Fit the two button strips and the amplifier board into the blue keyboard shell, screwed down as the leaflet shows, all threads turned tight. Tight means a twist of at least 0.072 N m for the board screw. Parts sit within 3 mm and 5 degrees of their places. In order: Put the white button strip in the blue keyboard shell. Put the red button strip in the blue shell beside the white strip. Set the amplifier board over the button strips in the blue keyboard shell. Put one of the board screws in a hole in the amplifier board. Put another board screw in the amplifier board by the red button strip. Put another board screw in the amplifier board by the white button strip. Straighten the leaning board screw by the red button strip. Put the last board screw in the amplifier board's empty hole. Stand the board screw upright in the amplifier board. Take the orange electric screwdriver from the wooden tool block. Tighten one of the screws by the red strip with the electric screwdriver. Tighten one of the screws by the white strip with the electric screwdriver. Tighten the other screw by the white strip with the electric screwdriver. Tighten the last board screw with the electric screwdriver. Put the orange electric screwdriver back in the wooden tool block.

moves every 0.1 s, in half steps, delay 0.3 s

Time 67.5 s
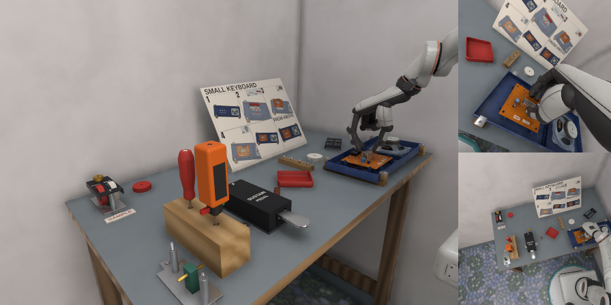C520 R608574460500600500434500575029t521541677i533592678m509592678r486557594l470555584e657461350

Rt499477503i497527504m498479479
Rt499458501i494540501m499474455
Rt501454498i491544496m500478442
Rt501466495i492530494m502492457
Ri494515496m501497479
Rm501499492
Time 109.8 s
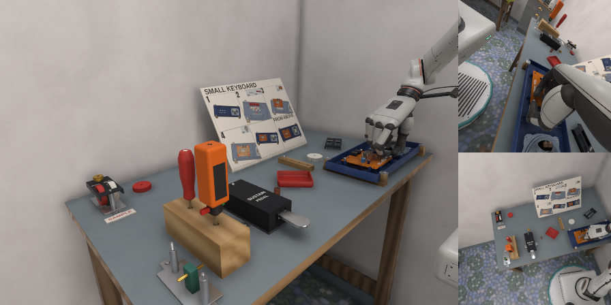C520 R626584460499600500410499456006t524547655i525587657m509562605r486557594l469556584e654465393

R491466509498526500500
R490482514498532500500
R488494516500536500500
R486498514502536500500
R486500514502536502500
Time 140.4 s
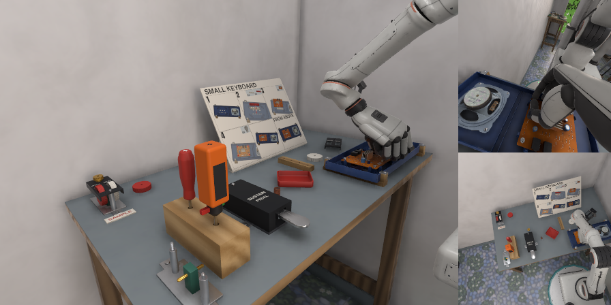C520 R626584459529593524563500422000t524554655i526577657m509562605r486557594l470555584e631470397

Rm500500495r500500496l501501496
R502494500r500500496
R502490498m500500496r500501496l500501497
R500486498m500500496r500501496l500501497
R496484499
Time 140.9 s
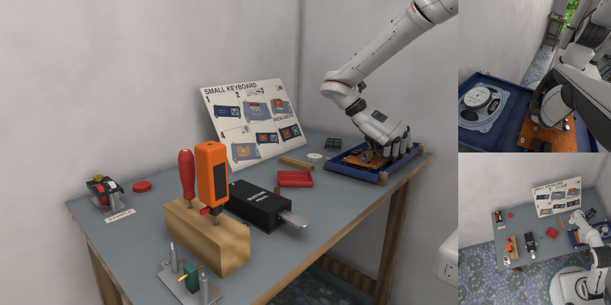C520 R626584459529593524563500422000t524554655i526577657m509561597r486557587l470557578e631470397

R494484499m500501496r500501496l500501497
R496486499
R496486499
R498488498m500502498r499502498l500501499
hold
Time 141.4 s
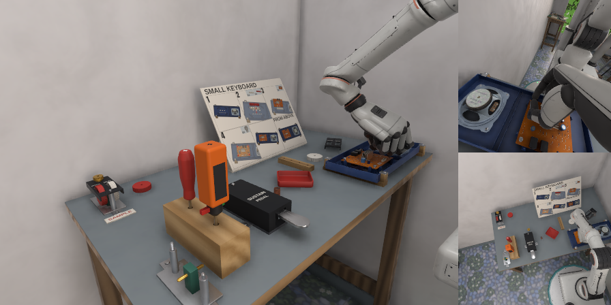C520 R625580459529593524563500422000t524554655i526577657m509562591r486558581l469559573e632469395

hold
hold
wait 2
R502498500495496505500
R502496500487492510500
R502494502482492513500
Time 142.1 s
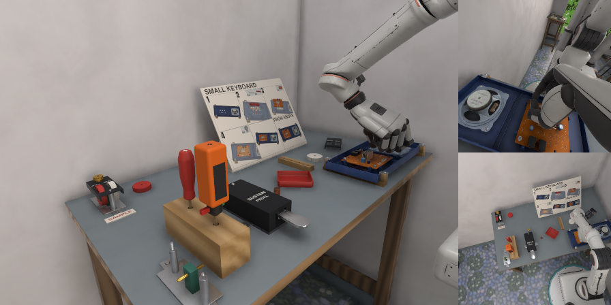C520 R625579459529593524563500422000t524554655i526577657m509564589r486560580l469560572e632469395

R502494502478490515500
R505494503476488518500
R505494503476488516500
R505496503474488516500
R503496504476488516500
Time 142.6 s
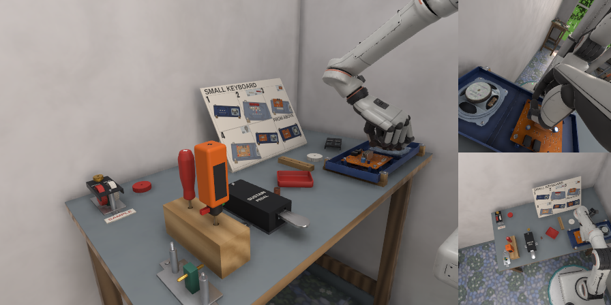C520 R624578459516598509570495429000t524554655i526577657m509564589r486560580l469560572e634469396

R505496503476490516500
R504498501476490516500
R505500503476488518500
R505498503476488518500
R504498501476488516500
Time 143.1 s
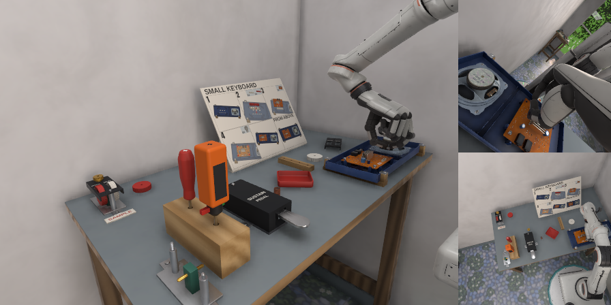C520 R624577459501599486579491439000t524554655i526577657m509564589r486560580l469560572e635471402

R504500501478488515500
R507502503478488515500
R507502503476490516500
R506504501476490516500
R506504501476488518500
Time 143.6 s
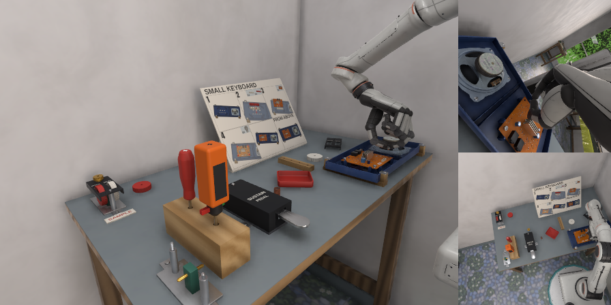C520 R625577459487591461587492452000t524554655i526577657m509564589r486560580l469560572e636474408

R506504501476488518500
R507504503476488516500
R507504503476488516500
R504506501478490515500
R504512499484492513500
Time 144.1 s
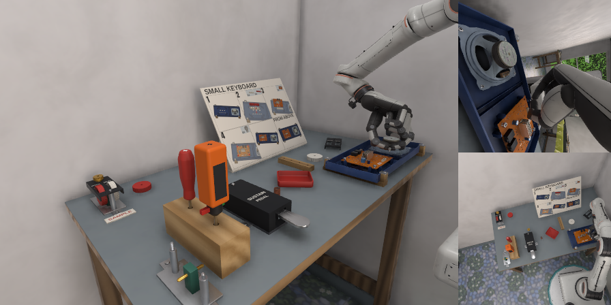C520 R625577458480579442592495462000t524554655i526577657m509564589r486560580l469560572e635480417

R504516497489494508500
R502516498
R500512498
hold
R502500498
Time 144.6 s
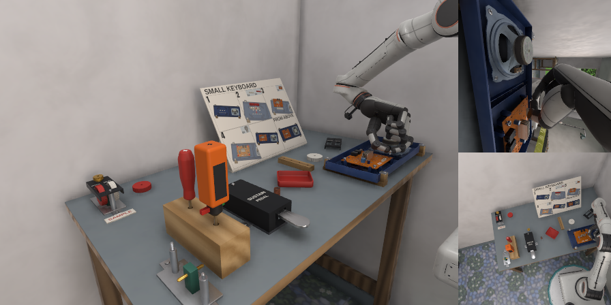C520 R626580458477568430595499469000t524554655i526577657m509564589r486560580l469560572e635486424

hold
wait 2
R500502500
R500506500
R502506498498500502500
R502504498
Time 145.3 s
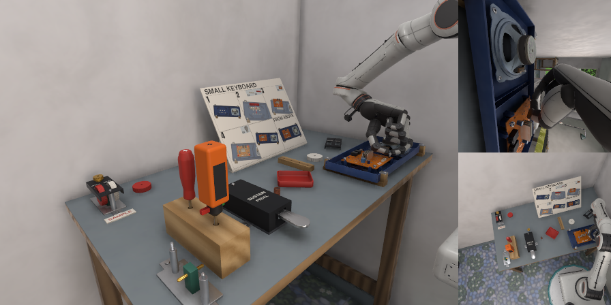C520 R626581458478568430595499469000t524554655i526577657m509564589r486560580l469560572e635486424

R502502498500500500500
R502502498
hold
hold
hold
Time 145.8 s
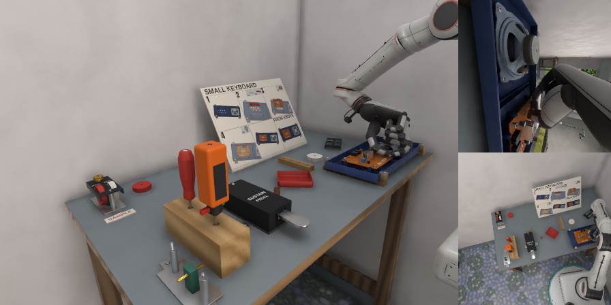C520 R626583458477567430595499469000t524554655i526577657m509564589r486560580l469560572e635487424

hold
hold
R500500498
R500502498
hold
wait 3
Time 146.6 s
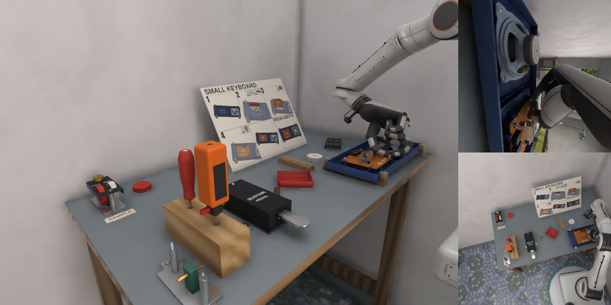C520 R626583458477567430595499469000t524554655i526577657m509564589r486560580l469560572e635487425

hold
R502498498
R502496498
R501496496t500505498r500502499
Rt500505497
hold
R502502498
hold
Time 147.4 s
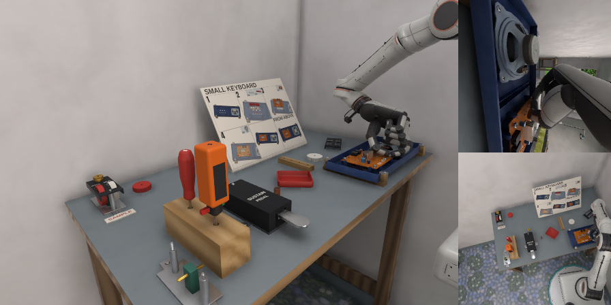C520 R626583458477567430595499469000t524554655i526577657m509564589r486561579l469560572e635486424

R500502498t500506497
R500502498i501494496
hold
Rt501506497
hold
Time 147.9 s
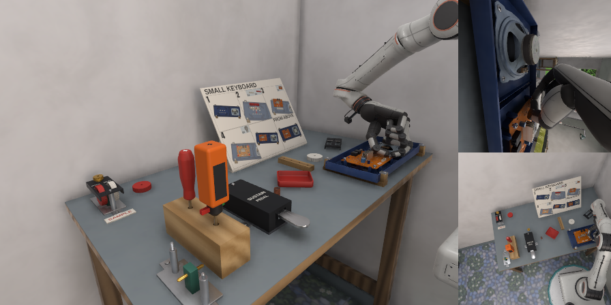C520 R626583458477567430595499469000t524554655i526577657m509564589r486561579l469560572e635486424

hold
R502498498
R502494498
R500490498
R500488498
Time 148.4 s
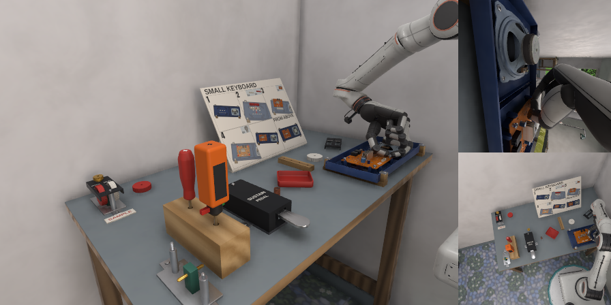C520 R626583458477567430595499469000t524554655i526577657m509564589r486561579l469560572e635486424

R502490498
R502492498
hold
hold
R500498498
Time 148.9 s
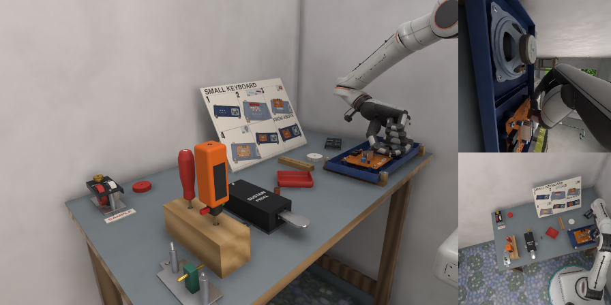C520 R626581458477567430595499469000t524554655i526577657m509564589r486561579l469560572e635486423

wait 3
R502502500
R502504500
R502506498
R502504498
R500504498
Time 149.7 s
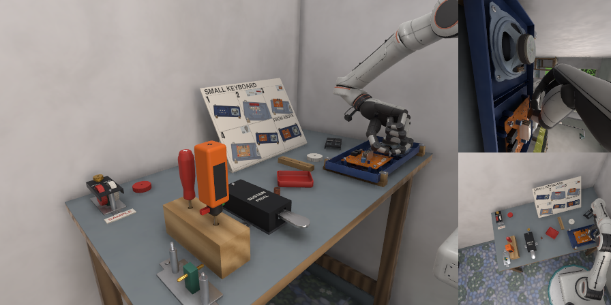C520 R626581458477567430595499469000t524554655i526577657m509564589r486561579l469560572e635486424

hold
R502502498
R502502498
hold
hold
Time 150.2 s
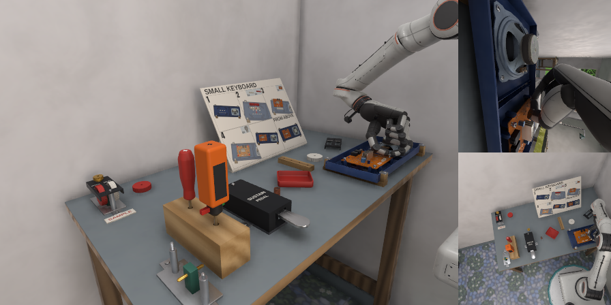C520 R626582458477567430595499469000t524554655i526577657m509564589r486561579l469560572e635486424

hold
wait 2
R502498498504500499500
R502498498508500497500
R500498498510500497500
R500498498510500497500
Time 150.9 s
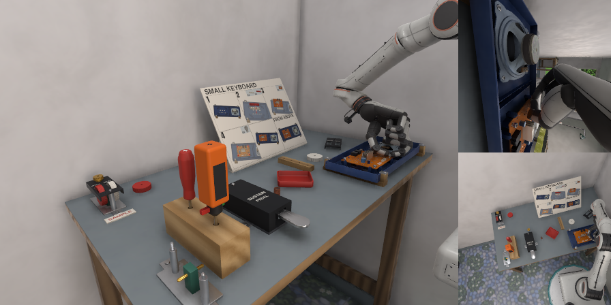C520 R626583458477568430595499469000t524554655i526577657m509564589r486561579l469560572e635486424

R500496498510500499500
R502496498510500497500
R502496498508500497500
R502498498508500497500
hold
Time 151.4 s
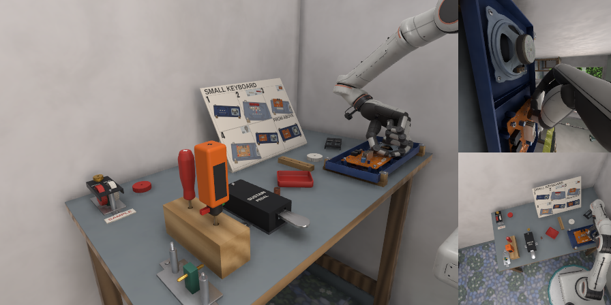C520 R626583458479574437595499468000t524554655i526577657m509564589r486561579l469560572e635483420

R502500498
R500500498502500500500
hold
hold
hold
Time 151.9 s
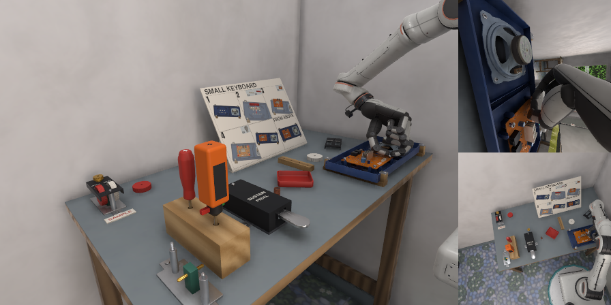C520 R626583458480577439595499468000t524554654i526577657m509564589r486561579l469560572e635481418

hold
hold
R500500500
hold
R502500502
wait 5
Rt501503499i501497499
Rt500501500i500499500
Rt500499500i500501500
Rt500498500i499502500
Rt500497500i499503500
Rt500494500i499507500m500498504r500498503l501498503
Ri499507500m500499505r500498505l500498505
Rt501498500m499499508r500497510l501497508
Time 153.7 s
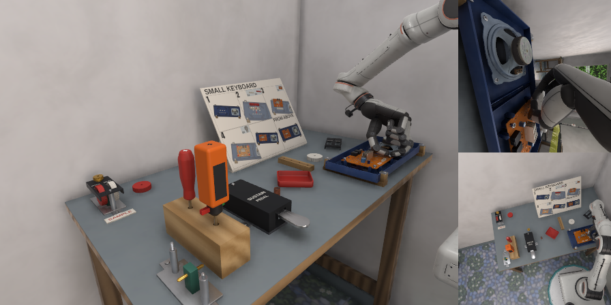C520 R626583459480577440595499468000t523552655i526578657m509564589r486561579l469560572e635481419

Rt501500500m499500509
Rm500500505r500500505l500500504
Rm500500503r500500503l500500502
Rm500500503r500500503l501499503
R500496498l501499503
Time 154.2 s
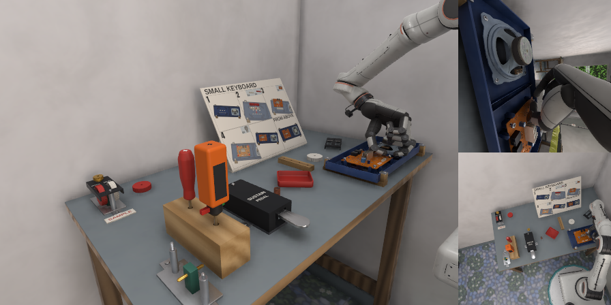C520 R626583458480577440595499468005t524548655i525586657m509562599r486558589l469556580e635481419

Rm500500503r500499502
R502494498m500500503
R502492498504500499500m500500503r500499501
R502488498506500499500
R499488496506500499500
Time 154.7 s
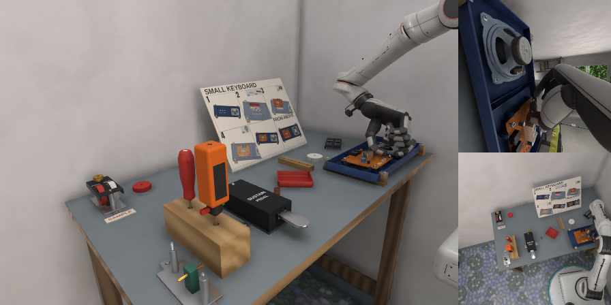C520 R626583458481577440595499468005t524548655i525586657m509562603r486557593l469555584e635481418

R500486498508500497500
R500486498512500496500
R501486496514500496500
R501484496514500496500
R499484496513500494500
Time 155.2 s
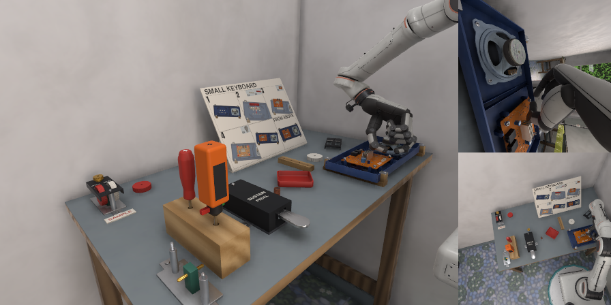C520 R626580459482583447595500468005t524548655i525586657m509562605r486557594l469556584e636478414

R499486496513500494500
R499486496514500496500
R501486496514500496500
R501486496514500496500
R501488496512500496500
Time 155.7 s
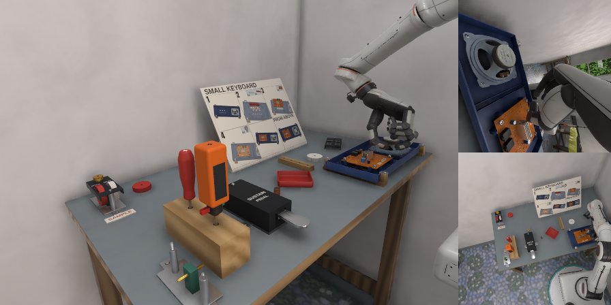C520 R626577458486589457595500468005t524548655i525586657m509562605r486557594l469556584e637473407

R500492498508500497500
R500496498504500497500
hold
R502498500
hold
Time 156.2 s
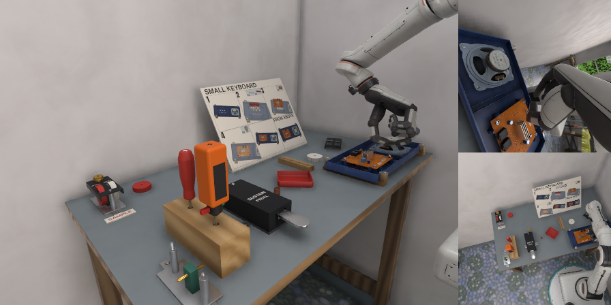C520 R626575458489593465595499468005t524548655i525586657m509562605r486557594l469556584e637470401

hold
hold
R502488498
R500478498
R500482498
hold
